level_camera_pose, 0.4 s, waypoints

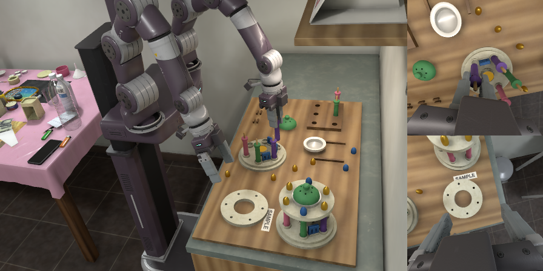R -54 747 864, 30 92 -26, -38 -13 -92, 94. L 137 795 1132, 5 100 -5, -68 0 -73, 21. Base. Camera 944, -8 58 81, 99 14 0
R486687466530592474462487408094 L534699533505600495432500427021 B500500500

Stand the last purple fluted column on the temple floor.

R487687466 L534705533505600494431499427017
